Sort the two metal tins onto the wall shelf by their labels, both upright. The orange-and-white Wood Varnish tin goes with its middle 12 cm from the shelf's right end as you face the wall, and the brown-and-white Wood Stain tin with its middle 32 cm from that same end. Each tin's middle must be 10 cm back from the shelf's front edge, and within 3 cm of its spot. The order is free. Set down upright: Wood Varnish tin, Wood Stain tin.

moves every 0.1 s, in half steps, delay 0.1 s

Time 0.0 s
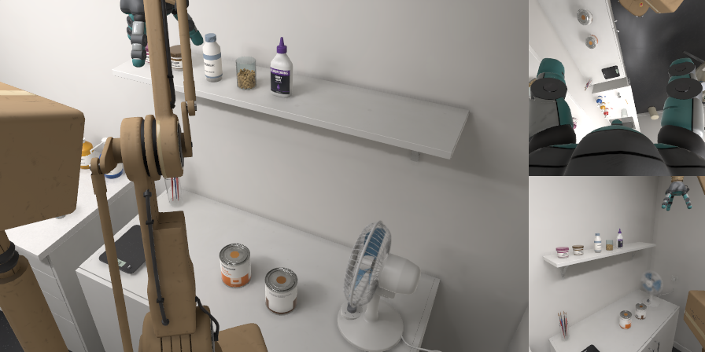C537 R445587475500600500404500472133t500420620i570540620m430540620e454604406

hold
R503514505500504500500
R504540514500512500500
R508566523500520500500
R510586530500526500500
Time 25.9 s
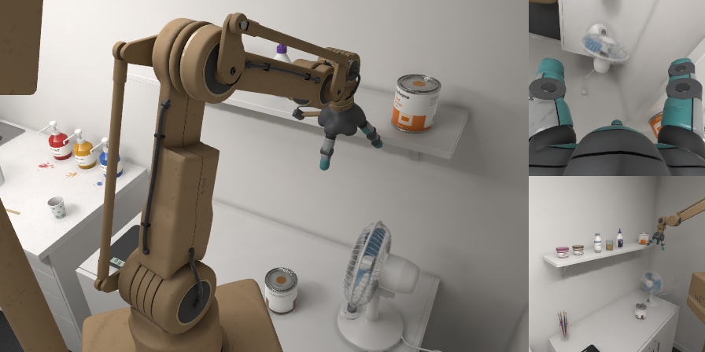C537 R543660492514597517562478575133t500420619i569540620m430540619e476566402

R456594525494496507500
R456594525494494507500
R456594523495494505500
R456594523495494505500
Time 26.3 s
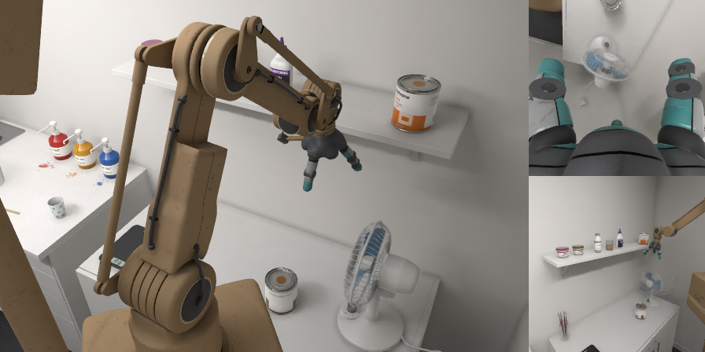C537 R534681497510599514560483578133t500420619i569540620m430540619e480571413

R456594523495496505500
R456594525495496505500
R456594525495494505500
R456594525494494507500
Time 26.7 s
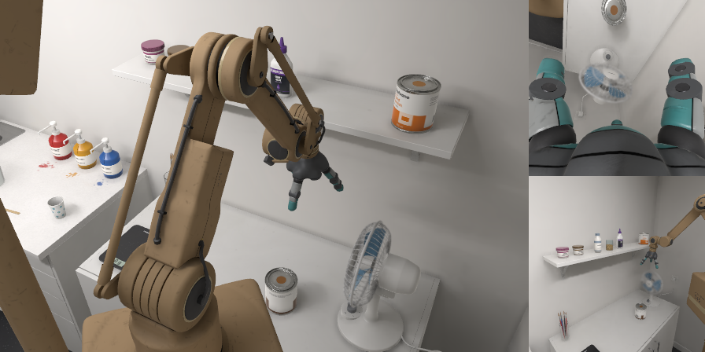C537 R524701502508599510558487581133t500420619i569540620m430540619e484580426

R456594523494494507500
R459596522495496505500
R459596522495496505500
R461598520495494505500
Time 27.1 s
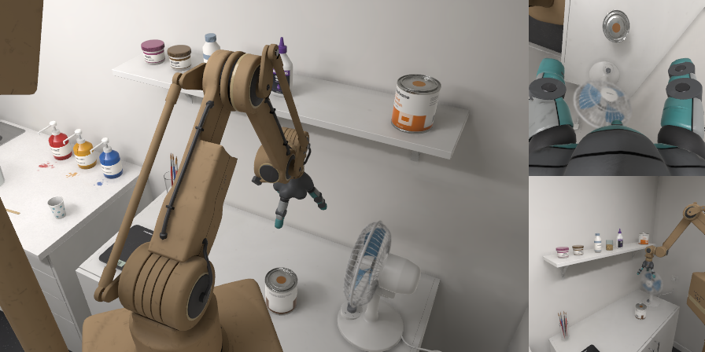C537 R515721507504600506555492583133t500420619i569540620m430540619e486592440

R463598519493494504500
R470594517493496504500
R476586512495496505500
R485572508497496503500
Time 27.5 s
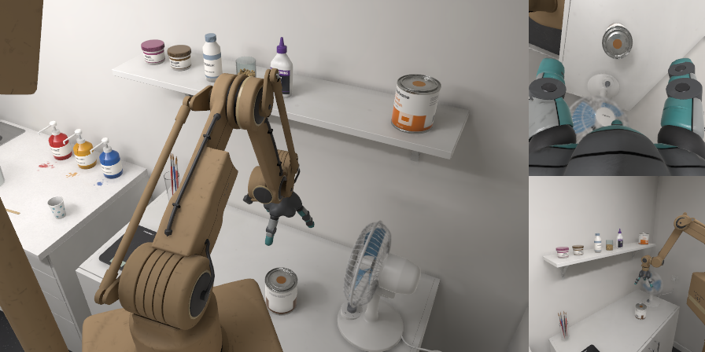C537 R508742510501600502552498585133t500420619i569540620m430540619e486609452

R493554504498496501500
R496530501498498501500
hold
hold
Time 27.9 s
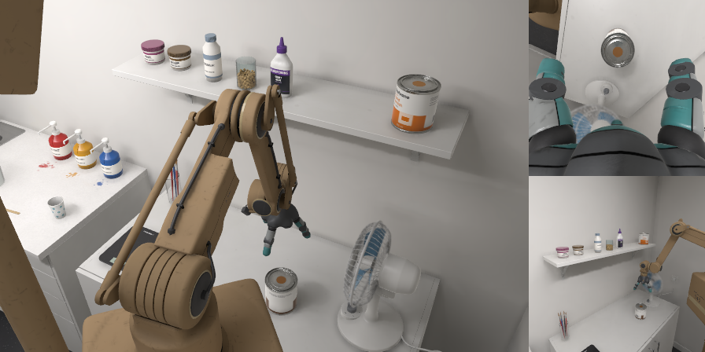C537 R506751511500600500550500586133t500420619i569540620m430540619e487619457

hold
R501502498
R502512501e500512500
R502524501e500526500
R500538500e501538498
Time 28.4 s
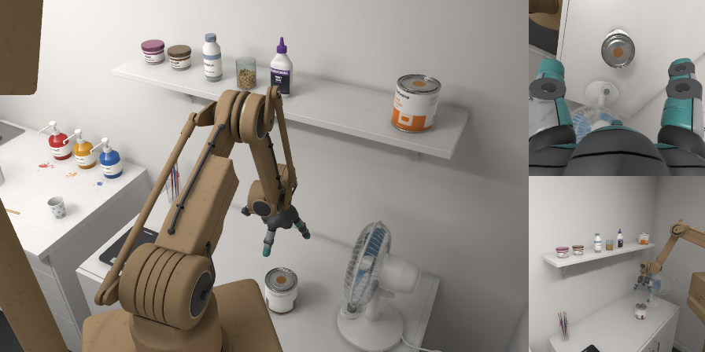C537 R507752511500600500550500586133t500420619i569540620m430540619e487621457

R499548498e501548502
R500548500e501548502
R500544500e500544500
R500536500e500538500
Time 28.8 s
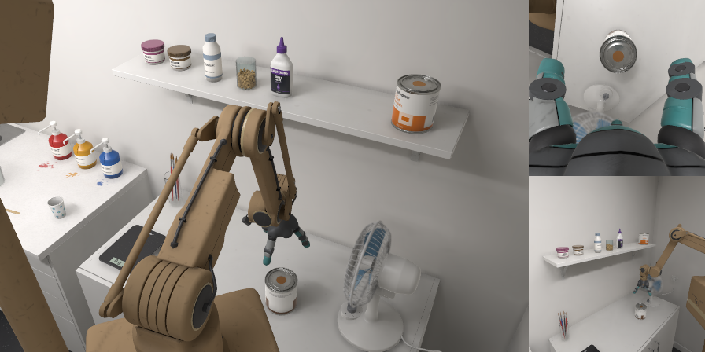C537 R507762511500600500550500586133t500420619i569540620m430540619e487630458

R501538498e501538498
R500534500e501536498
R500536500e500536500
R500534500e498536499
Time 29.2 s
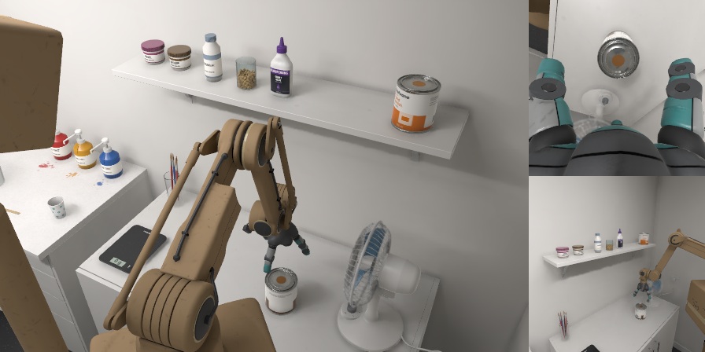C537 R507770511500600500550500586133t500420619i569540620m430540619e487638458

R501538498e501540498
R501542498e501544498
R498546499e500546500
R500542500e500542500
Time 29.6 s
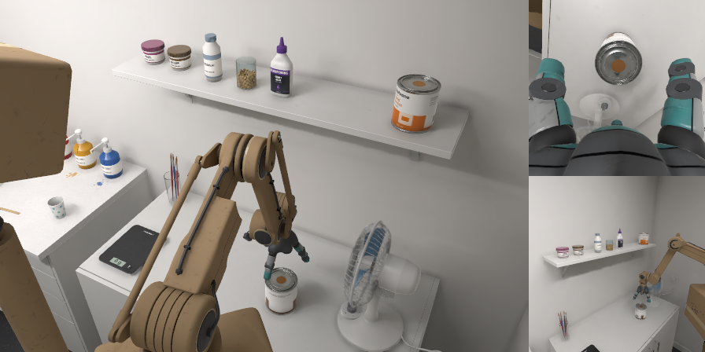C537 R507778511500600500550500586133t500420619i569540620m430540619e487646457

R500534500e500536500
R500532500e499534498
R498526499e499530496
R500516500
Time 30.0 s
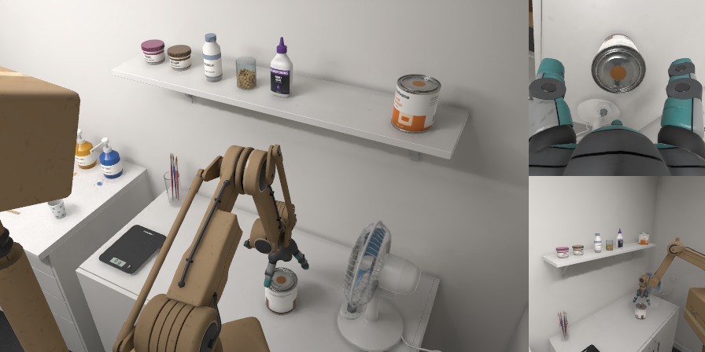C537 R507786511500600500550500586133t500420619i569540620m430540619e487654457

hold
R501500498
hold
hold
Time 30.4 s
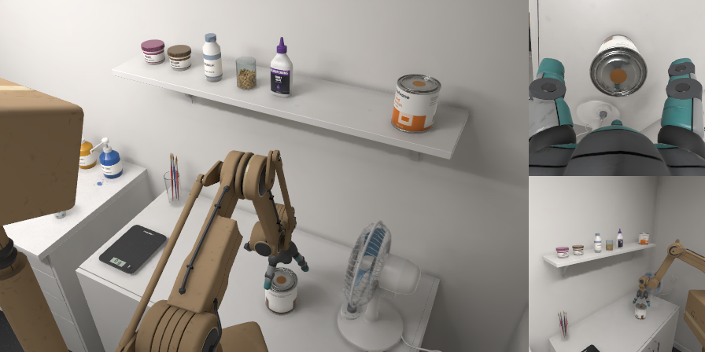C537 R507788511500600500550500586133t500420619i569540620m430540619e487656457

R500504500
R501518502
R503534503
R505540504
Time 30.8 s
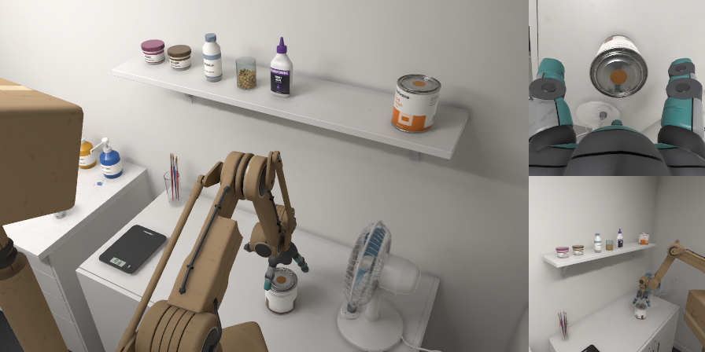C537 R507790511500600500550500586133t500420619i569540620m430540619e487658458

R503534503
R501522502
hold
R500502500
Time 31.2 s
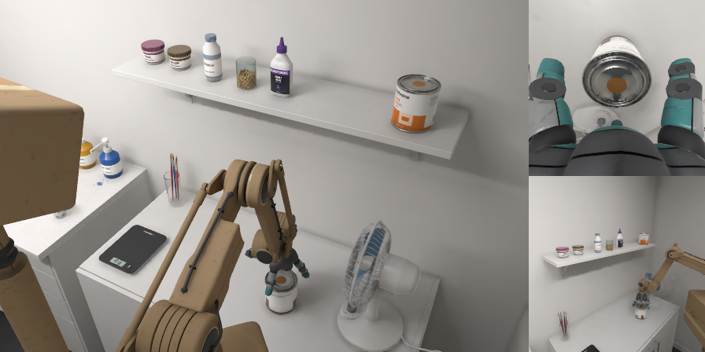C537 R507797512500600500550500586133t500420619i569540620m430540619e488664459

hold
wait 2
R502512501t500502500i499499500m502499500
R502524501500502500500t500505500i496498500m505497500
R502532501t500505500
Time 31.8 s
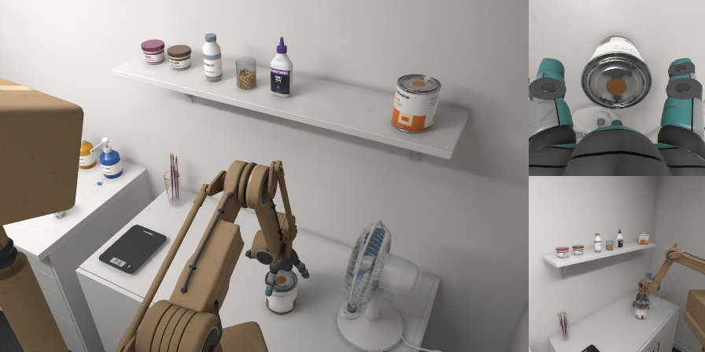C537 R507798512500600500550500586133t500420620i569540620m431540619e488666460

R500532500t500505500i497498500m504498500
R500528500t500505500i497498499m504498500
R498520499t500505500m504498500
R500510500t500504500i497498500m504498500
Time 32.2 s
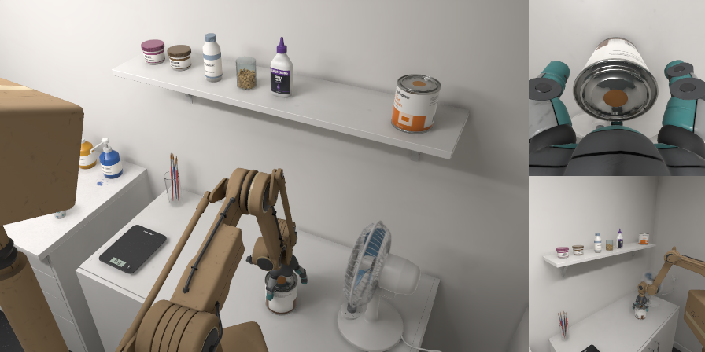C537 R508805513500600500551500586127t500427620i564537620m437537620e489672461

R500504500t500504500i496498500m504498500
Rt500504500i496498500m504498500
Rt500504500i496498500m504498500
R501500498t500504500i496498500m504498500
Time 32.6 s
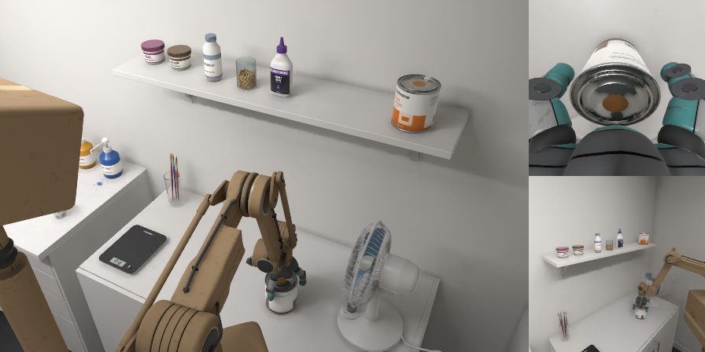C537 R508806513500600500551500586115t500432620i560534620m442534620e489673461

Rt500504500i496498500m504498500
R500500500t500504500i496498500m504498500
Rt500499500i496498500m504498500
R500500500t500499500i496498500m504498500
Ri496498500m499500500
Ri496498500
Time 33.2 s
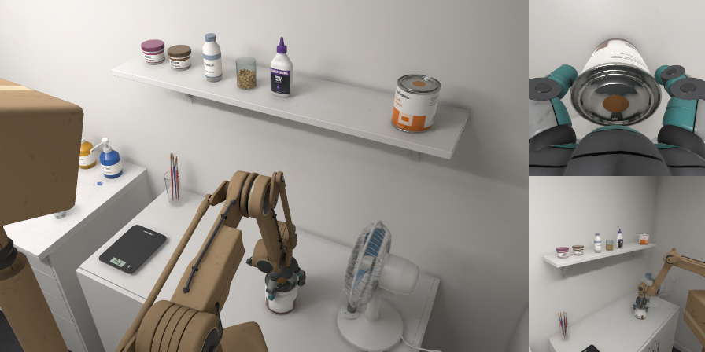C537 R508806512500600500551500586106t500435620i554531620m446531620e489673461

Rt500504500i495497500m506497500
Rt500513500i485491499m517490499
Rt500521499i475486496m527485496
Rt500522499i473484495m528484495
hold
Rt500520499
R500492500
R500480500e500480500
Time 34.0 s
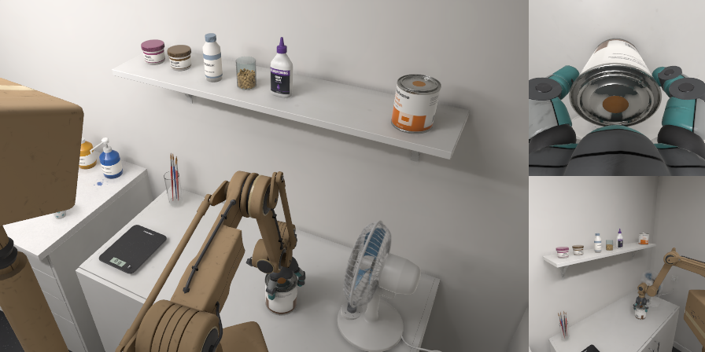C537 R508806513500600500551500586101t500438620i552530620m448530620e489673461

R501464498e500464500
R499446498e500448500
R499432498e499434498
R499424498e497428495
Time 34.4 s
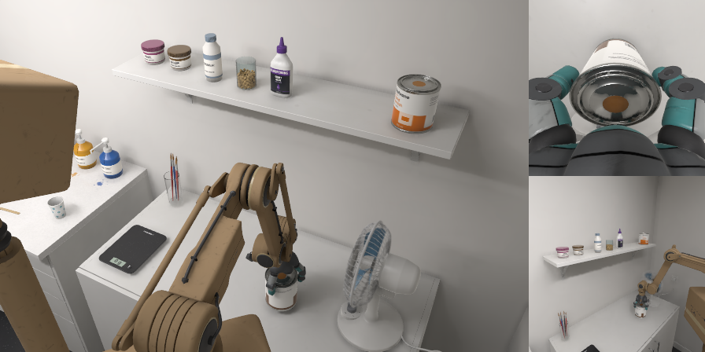C537 R508799513500600500551500586101t500438620i551530620m448530620e489668461

R501432498e499434496
R501444498e501446498
R500448500e500448500
R498446499e498448499
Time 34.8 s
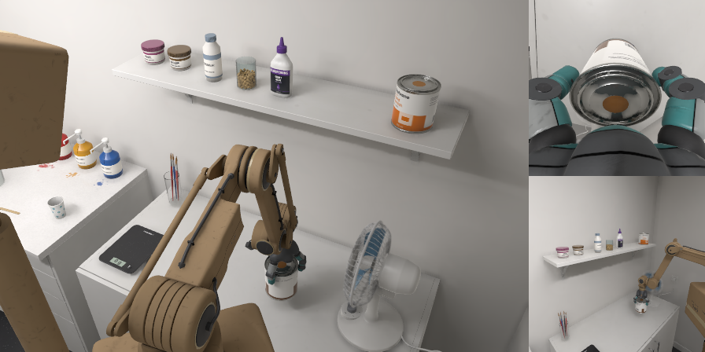C537 R508787513500600500551500586101t500438620i551530620m448530620e489655461

R499446498e498446499
R499444498e501446498
R501446498e501448498
R501448498e500450500
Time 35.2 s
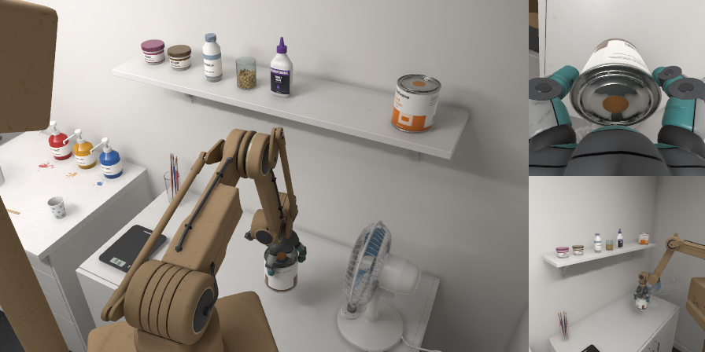C537 R508777513500600500551500586101t500438620i551530620m448530620e489645461

R501454498e500456500
R499464498e499464502
R499478498
hold
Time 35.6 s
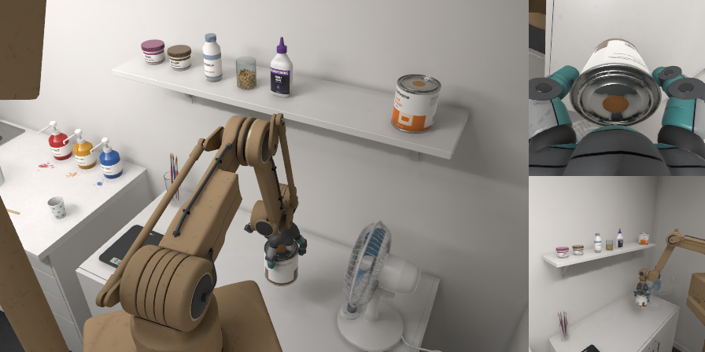C537 R508770513500600500551500586101t500438620i551530620m448530620e489637461

hold
hold
Rm528485494
Rm528486494
R502476499m528486495
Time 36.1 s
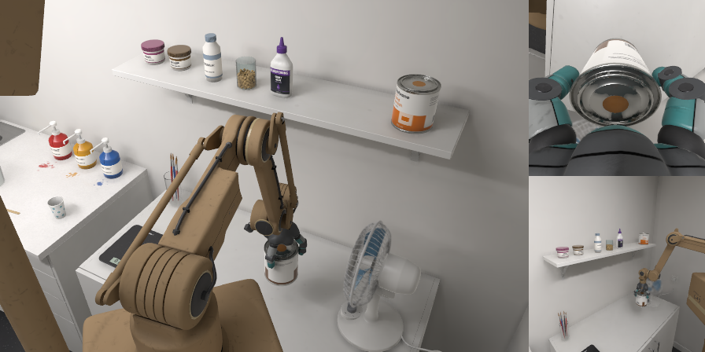C537 R508770513500600500551500586101t500438620i551530620m448530620e489637461

R505452497501498498500m528486495
R507428496m528486494
R509412496m528486494
R511396497m528486494
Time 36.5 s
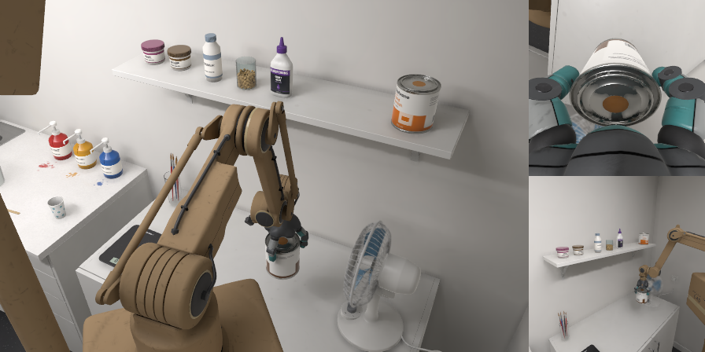C537 R509760513501600500550500586101t500438620i551530620m448530620e488630460

R514384496m528486494
R514380496502498501500m528486494
R514380496m528486494
R514380496m528486494
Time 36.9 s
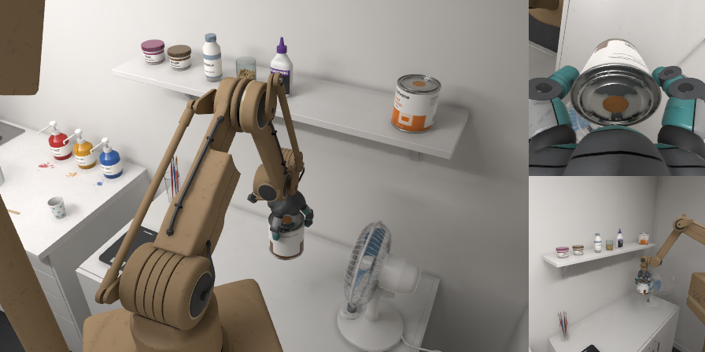C537 R512737512500600501550499587101t500438620i551530620m448530620e487611453

R514378496m528486494
R514380496m528486494
R514380496500500500500m528486494
R514380496m528486494
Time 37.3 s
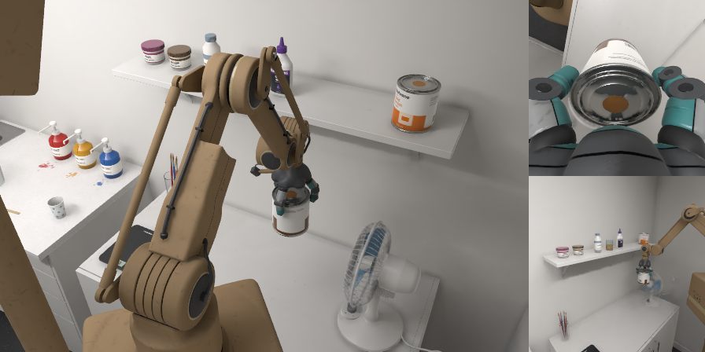C537 R515713512500600501550499587101t500438620i551530620m448530620e485594442

R514380496m528486494
R514382496500498500500m528486494
R512382495m528486494
R514380496m528486494
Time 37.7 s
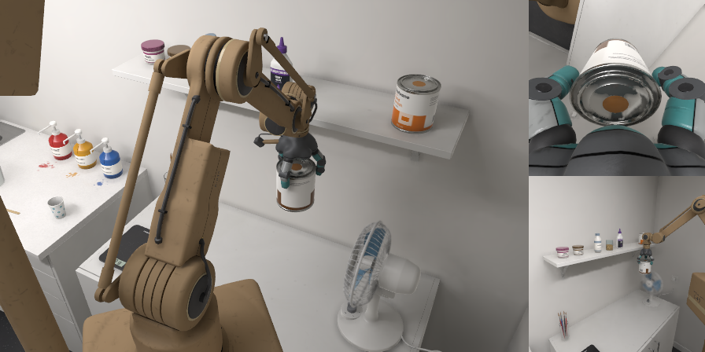C537 R518689511500600500549500587101t500438620i551530620m448530620e481582430

R514380496m528486494
R514382496m528486494
R514382496i474486494m528486494
R514382496501498498500i474486494m528486494
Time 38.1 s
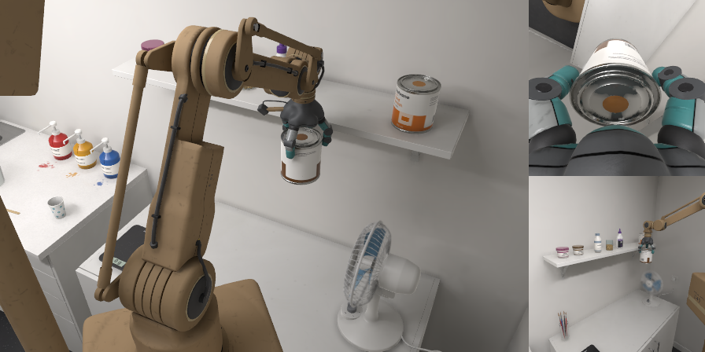C537 R521665511500600500549500587101t500438620i551530620m448530620e478575421

R514380496i474486494m528487494
R518382503i474486494m528487494
R523386513502500499500i474486494m528487494
R538404534507500498500i474486494m528487494
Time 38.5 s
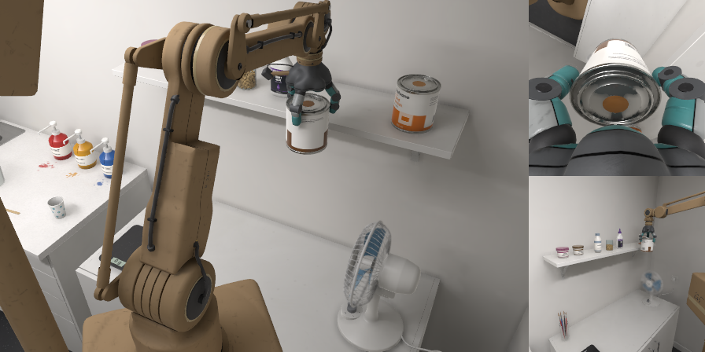C537 R524641511500600500548499588101t500438620i551530620m448530620e476572415

R551424556510500494500i474486494m528487494
R562454576510500493500i474486494m528487494
R565482587512500493500i474486494m528487494
R562502588514500494500i474486494m528487494
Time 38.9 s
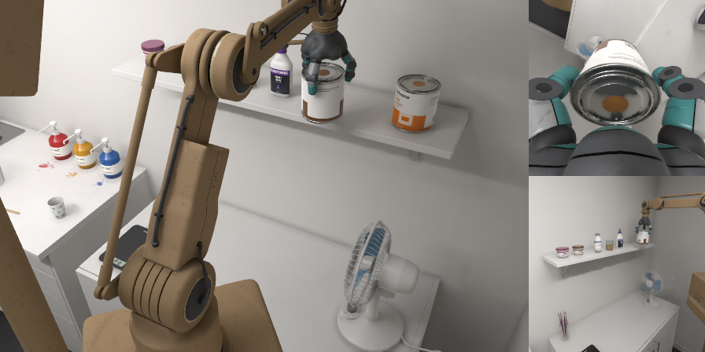C537 R535628524504600506548493587101t500438620i551530620m448530620e481577422

R558508583512500493500i474486494m528487494
R546514565510500493500i474486494m528487494
R536522550508500494500i474486494m529487494
R522526533i474486494m529487494
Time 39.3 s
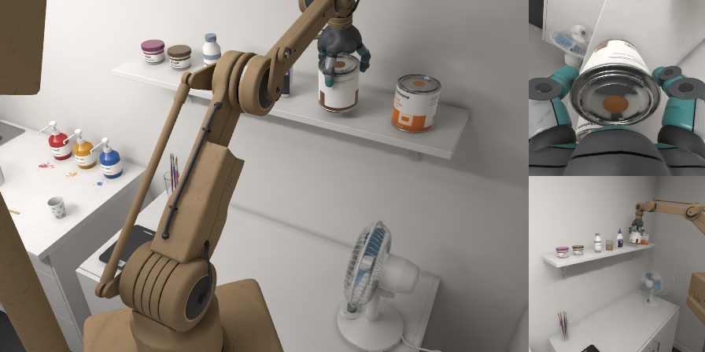C537 R547632540507599514547484587101t500438620i551530620m448530620e490592437

R510524517504500499500i474486494m529487494
R502516507i474486494m529487494
Ri474486494m529487494
Ri474486494m529487494
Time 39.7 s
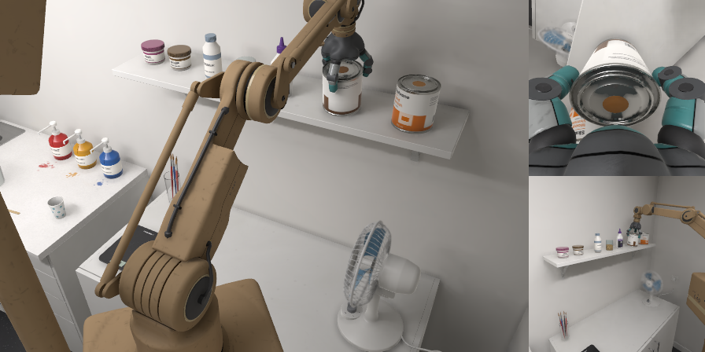C537 R549637545508598516547483586101t500438620i551530620m448530620e493598441

Ri474486494m529487494
Ri474486494m529487494
Ri474486494m529487494
Rt500517499i478488496m525490496
R500496500501500498500t500512500i483491498m520493498
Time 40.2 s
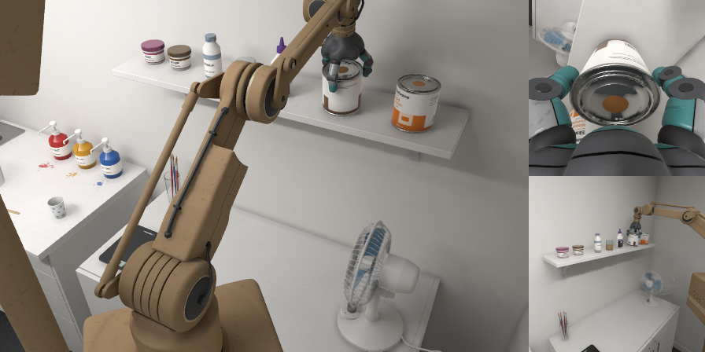C537 R549637544508598515547483586101t500438620i551530620m448530620e493598441

R501500502t500509500i487494499m516495499
R504502507t500507501i490495500m512497500
R507506510502500499500t500505501i492496500m510498500
R509510513t500504501i493497500m509499500
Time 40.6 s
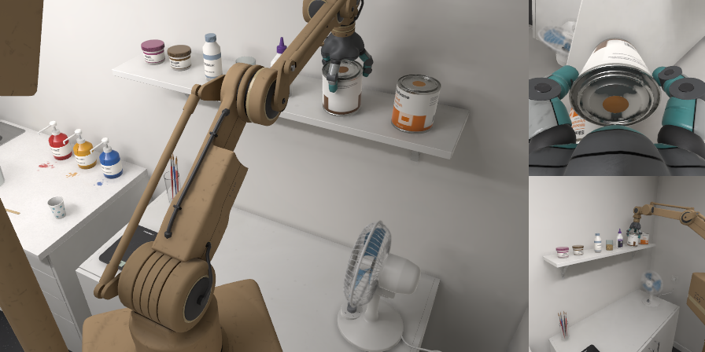C537 R549637545508599515547483586102t500437619i552530620m447530620e493601443

R509510513503500497500t500503501i494498500m508499500
R506506508i495498500m507499500
R501504502i495498500m506499500
R500500500t500503500i495498500m506499500
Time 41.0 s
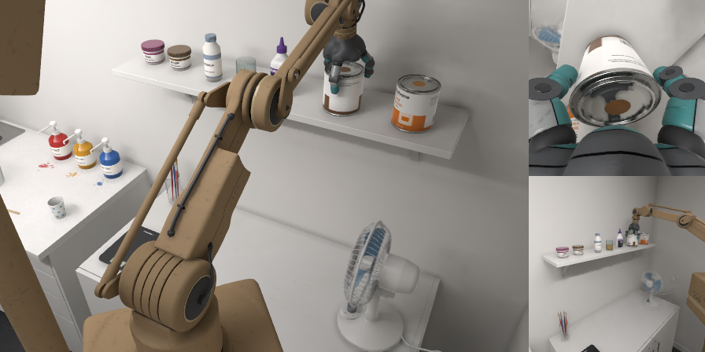C537 R551640548509598515547482586104t500435620i553530620m447531620e495605446

R501498498502500499500i495498500m506499500
Ri496498500m506499500
Rm506499500
R501504498t500502500i497499500m504500500
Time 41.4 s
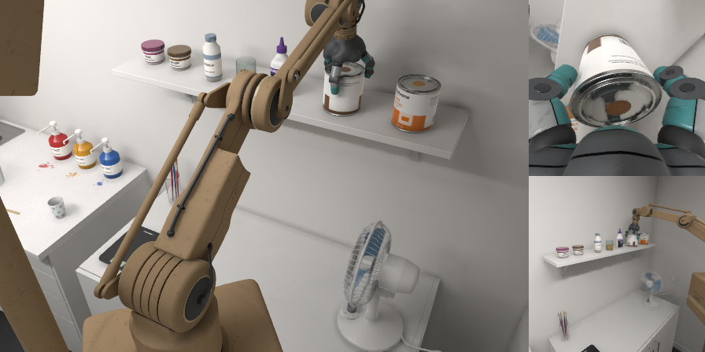C537 R551640548509598516547481586104t500435620i553531620m447531620e495605446

R501504498502500499500t500501500i499500500m501500500
R501504498t500499500i500500501m499500500
R500502500502500501500i501500500
Rt500498500m499500500
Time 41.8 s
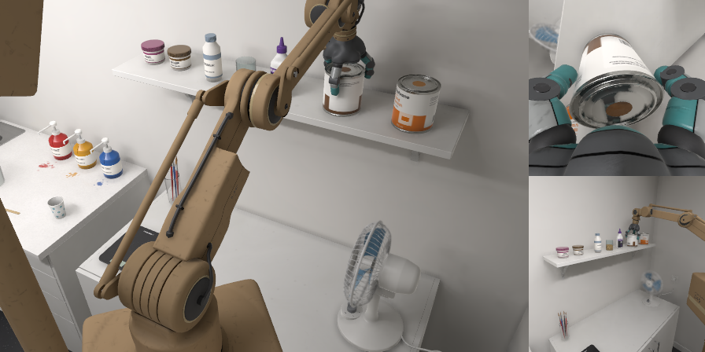C537 R551641548510598517547480586106t500435619i554531620m446531620e494604445

R500498500i501500500m499501500
R499494498t500496500i503502500m496502500
R497488495t500493500i508505500m493504500
R496478493t500490500i510506500m490506500
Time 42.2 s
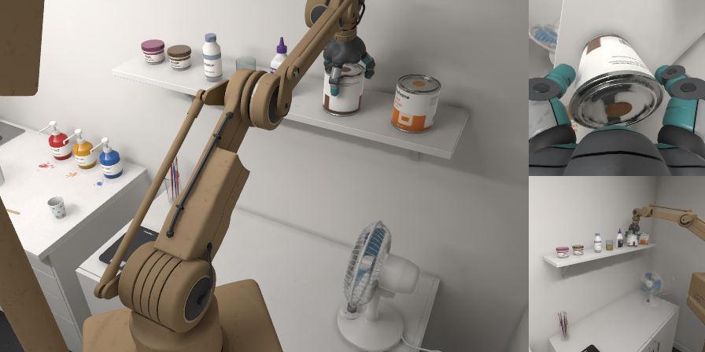C537 R551640548509598517547480586110t500433619i555532620m445532620e494603444

R493468488t500489500i511506500m489506500
R489460480i507504501m494504501
R481458465i505503500m495503500
R473464449
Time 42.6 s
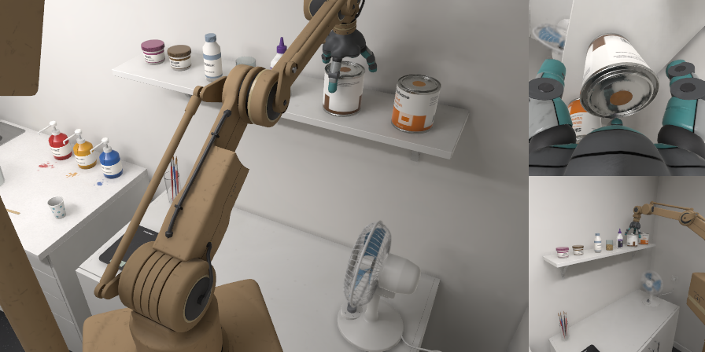C537 R550634546509598517547480586133t500420619i567539620m433539620e493600442

R462478429
R453490416
R450496411
R451496409
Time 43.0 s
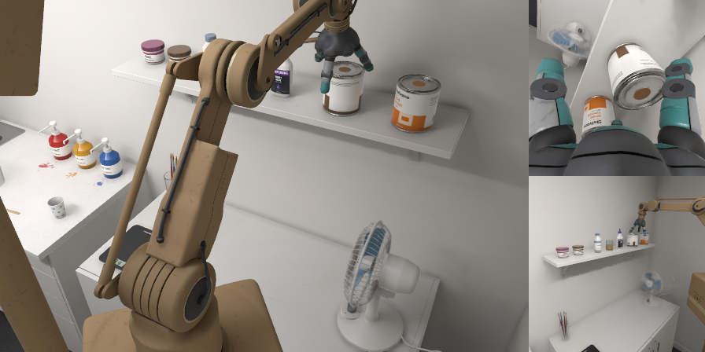C537 R543630533510598518547480586133t500419619i568539621m430540620e485582427

R450496411
R452496414
R456498421
R463498431
